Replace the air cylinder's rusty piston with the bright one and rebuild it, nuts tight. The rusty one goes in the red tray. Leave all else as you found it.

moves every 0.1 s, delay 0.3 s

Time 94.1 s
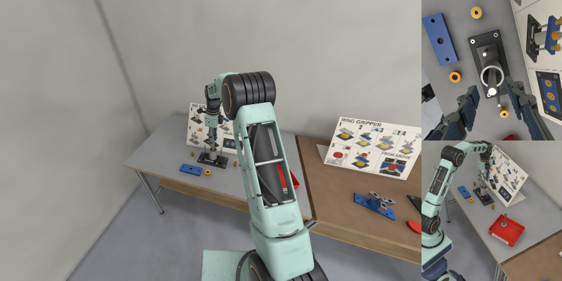C541 R503630403500600500530500596058e519531322

R454497474
R454504473
R458515475500500500500
R461526478e485502496
R471538483500500500500e487508504
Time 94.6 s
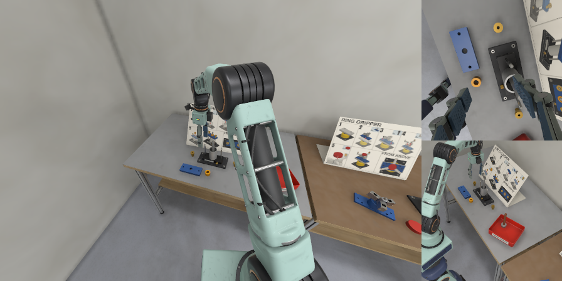C541 R484625392500600500530500595072e511526315

R480546489
R488551493
R495551497
R499547499
R500540500
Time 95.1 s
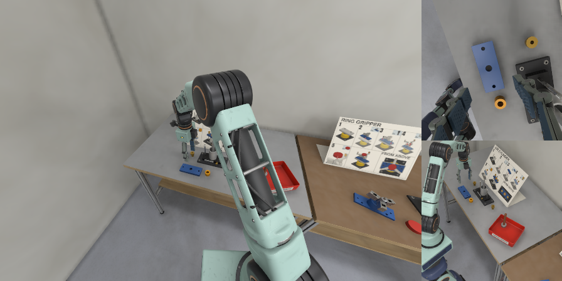C541 R470646384501600500530500595072e503532317

R500528499
R500516499
R500506500
hold
hold
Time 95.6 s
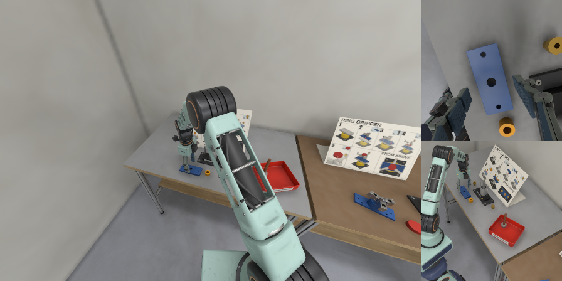C541 R469665384500600500530500595072e500540323

R500505500
R500510500
R500513500
R500514500
R500512500
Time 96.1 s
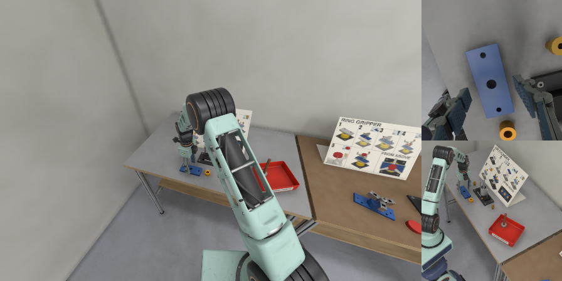C541 R469668384500600500530500595072e499542324

R500508500
R500503500
hold
hold
R500500500500500500474
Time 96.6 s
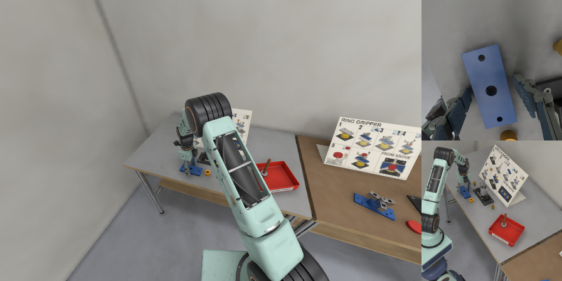C541 R469673384500600500530500595072e498545325

hold
hold
hold
hold
hold
R500494500500500500491
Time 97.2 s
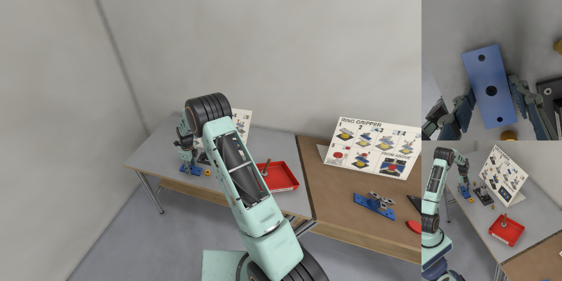C541 R469673384500600500530500595054e498545325

R500483500
R500468500
R500454500
R500447501e512475485
R501446501e513477485
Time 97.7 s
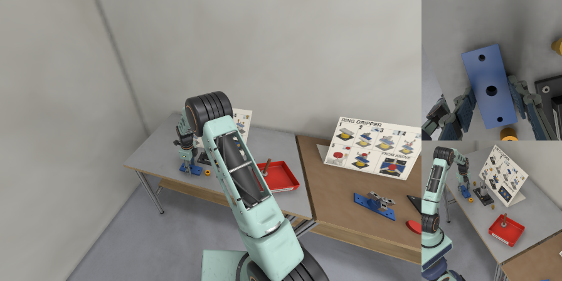C541 R469668383500600500530500595053e499541322

R504446503
R507448504
R515451510
R525457515
R534468520
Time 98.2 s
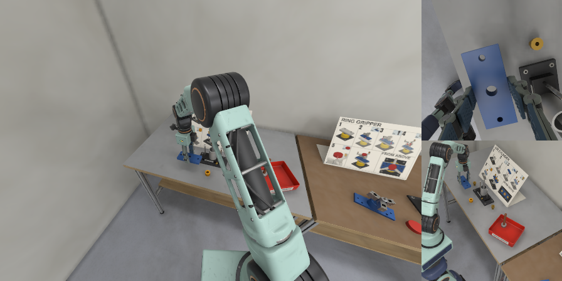C541 R470639384500600500530500595053e505528314

R541480523
R545490526
R545499526
R539505523
R527510516
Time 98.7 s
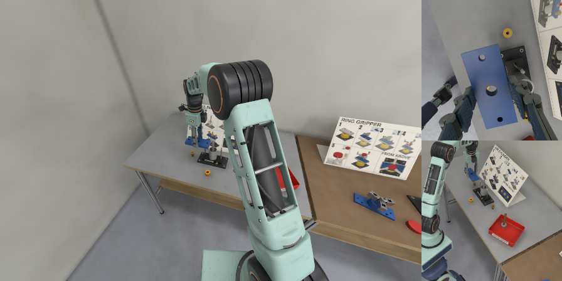C541 R487622394500600500530500596053e514526316

R515511509
R506510503
R501506500
hold
hold
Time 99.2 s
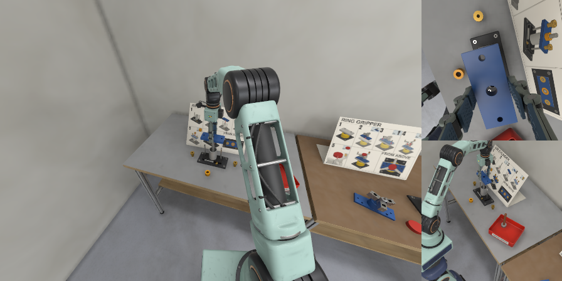C541 R503626403500600500530500595053e519530321

hold
R499505500
R499510500
R500513499
R500513500
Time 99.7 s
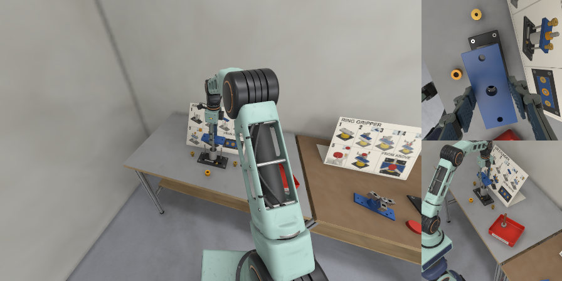C541 R503628403500600500530500595053e519531322

R500513500
R500513500
R500511500
R500508500
R500504500
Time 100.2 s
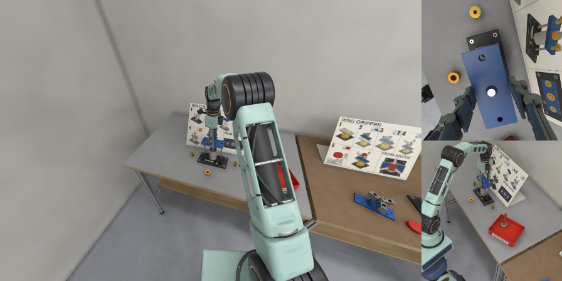C541 R503636403500600500530500595053e518533324

hold
hold
hold
hold
hold
R500500500
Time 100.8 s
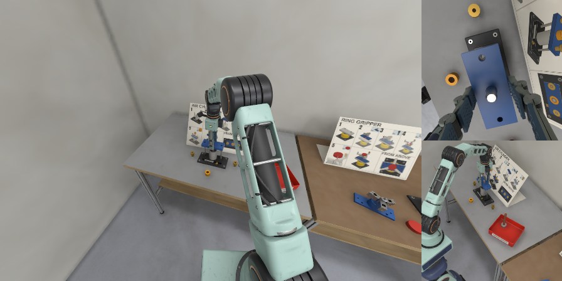C541 R503638403500600500530500595053e518534324

R500501500
R500502500
R500503500
R500504500
R500505500
R500504500
R500504499
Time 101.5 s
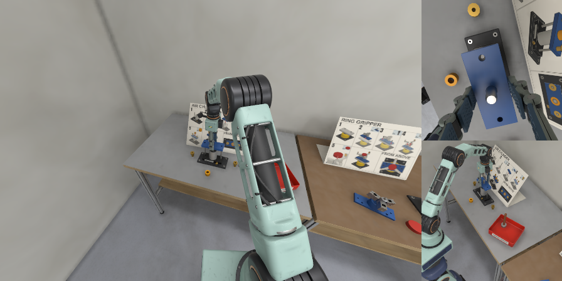C541 R503640403500600500530500595053e518535325

R500504499
R500504500
R500504500
R500504500
R500505500
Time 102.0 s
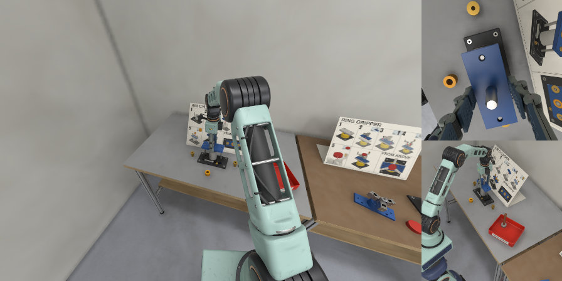C541 R503643403500600500530500595053e518536326

R500505500
R500504500
R500503500
hold
R500500500
